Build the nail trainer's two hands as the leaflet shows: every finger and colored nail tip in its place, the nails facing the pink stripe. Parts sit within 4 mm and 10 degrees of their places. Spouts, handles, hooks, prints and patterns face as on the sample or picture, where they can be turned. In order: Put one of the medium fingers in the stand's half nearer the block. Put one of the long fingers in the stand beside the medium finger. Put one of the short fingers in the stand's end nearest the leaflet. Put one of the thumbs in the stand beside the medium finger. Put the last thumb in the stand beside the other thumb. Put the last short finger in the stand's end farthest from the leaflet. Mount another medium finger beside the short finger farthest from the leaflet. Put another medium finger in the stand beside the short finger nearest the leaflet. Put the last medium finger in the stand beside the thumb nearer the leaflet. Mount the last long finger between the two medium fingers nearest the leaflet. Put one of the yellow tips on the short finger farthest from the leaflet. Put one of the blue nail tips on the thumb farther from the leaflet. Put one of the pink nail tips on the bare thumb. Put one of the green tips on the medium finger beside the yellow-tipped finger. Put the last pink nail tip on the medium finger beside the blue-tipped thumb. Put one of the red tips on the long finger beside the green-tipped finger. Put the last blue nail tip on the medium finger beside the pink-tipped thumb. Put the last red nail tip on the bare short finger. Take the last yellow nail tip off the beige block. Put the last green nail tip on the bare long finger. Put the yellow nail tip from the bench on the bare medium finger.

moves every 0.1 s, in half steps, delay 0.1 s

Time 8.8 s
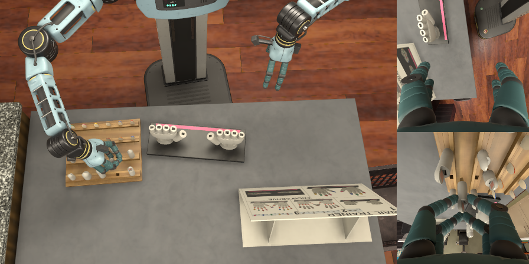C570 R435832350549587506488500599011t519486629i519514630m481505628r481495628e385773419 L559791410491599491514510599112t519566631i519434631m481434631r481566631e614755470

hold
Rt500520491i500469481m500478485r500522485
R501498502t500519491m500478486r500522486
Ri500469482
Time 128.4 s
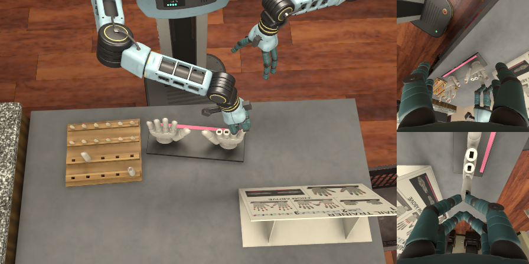C570 R536811371534594490498512599000t518492630i519508630m481505630r481496630e446749403 L545793418481596481571500430112t518566631i519434631m481434631r481566631e615764469

R496530500
R496532500t500527483i500462470
R496536500
R497540499
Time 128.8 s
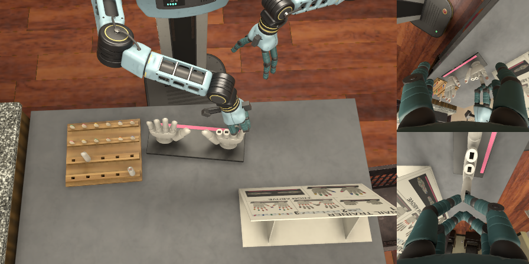C570 R536813371534594489498512599000t518492629i519508630m481505630r481496630e446750403 L545793419482596481571500430112t518566631i519434631m481434631r481566631e615764469

R498542501
R498536501
hold
hold
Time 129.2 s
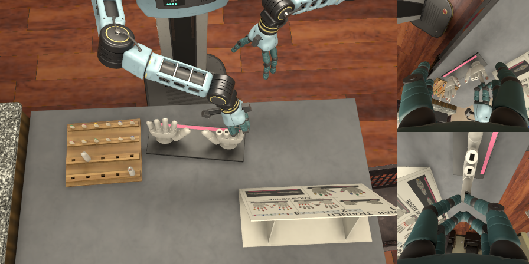C570 R536814371533594489497512599000t518491630i519507629m481505630r481496630e447750403 L545793419481596481571500430112t518566631i519434631m481434631r481566631e615764469

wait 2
R496514502t501515493i500479488m500479487r500521487
R496504502t500501500i500500501m500501500r500501500
R496500502t500498500i500502500m500502500r500498500
Rt500496500i500504500m500504500r500496500
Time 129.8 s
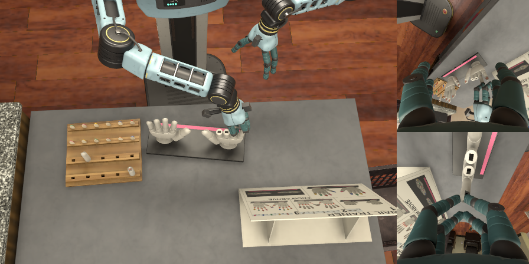C570 R536815371533594490497512599003t518489630i519508630m481507631r481494631e447750403 L545793418481596481571500430112t518566631i519434631m481434631r481566631e615764469

R496498502t500494500i500507500m500507500r500491500
R498492501t501493500i500509501m500508500r500491500
R498478501t501497501i500511503
R493462499i500510503
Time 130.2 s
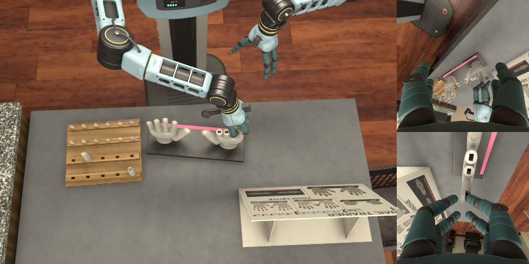C570 R536814371534594490497511599017t518482630i519516630m481514630r481486631e446750403 L545793418481596481571500430112t518566631i519434631m481434631r481566631e615764469

R470454491i500502502m500502501r500498501
R440456483502500499500i500499500r500498500
R399472469506500499500r500499500
R365490458512500498500r500501500
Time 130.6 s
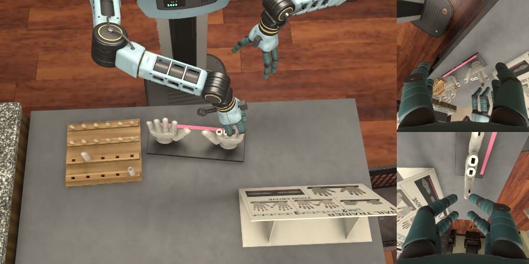C570 R529807369534594491498511599019t519483631i519518631m481517631r481483631e439747402 L545793418481596481571500430112t518566631i519434631m481434631r481566631e615764469

R342508450515500499500t500503499i500494498m500494498r500506498
R334520447517500498500t500501500i500498500m500499500r500501500
R332532448517500498500t500503499i500495498m500494498r500505498
R335538449517500498500t500499501i500502501m500501501r500499501e400534514
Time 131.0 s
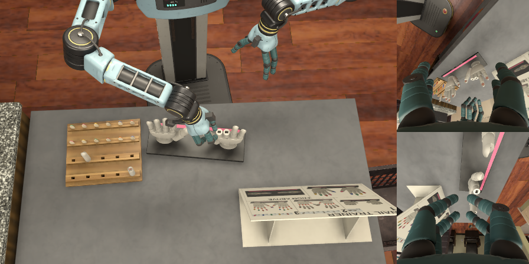C570 R504809361536593498498502600014t519485631i519515630m481514631r481486630e419751402 L545793418481596481571500430112t518566631i519434631m481434631r481566631e615764469

R335544449517500498500t500500501i500501501r500498501
R335546449517500498500i500501501m500503501
R338552450518500499500
R341554450518500499500
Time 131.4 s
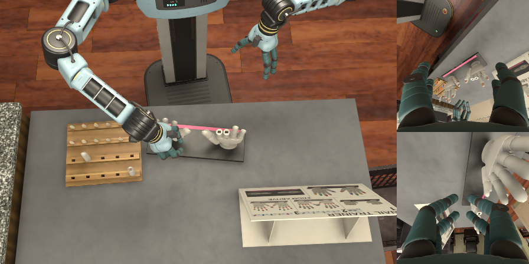C570 R478816353538592507498493600015t519485631i519516631m481515631r481485631e406757405 L545793418481596481571500430112t518566631i519434631m481434631r481566631e615764470

R355556456515500499500
R372554463511502499500
R401548472507502501500
R428540480
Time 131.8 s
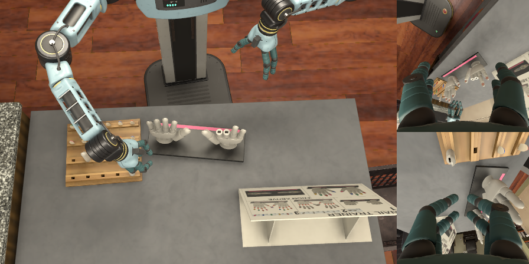C570 R456825346539591514498485599014t519485632i519515631m481515631r481485631e401763407 L545793418482597481571500430112t518566631i519434631m481434631r481566631e615764469

R458530489
R477520495
hold
R496504502500500500500
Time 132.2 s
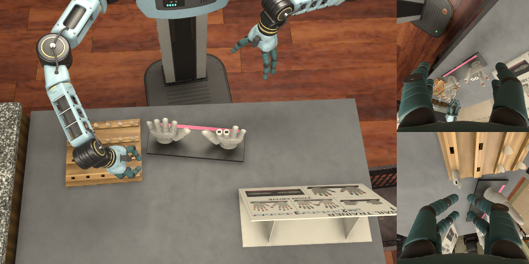C570 R450829345539591515498485599014t519485632i519515631m481515631r481485631e401765407 L545793418482597481571500430112t518566631i519434631m481434631r481566631e615764469

hold
hold
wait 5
R502500504
hold
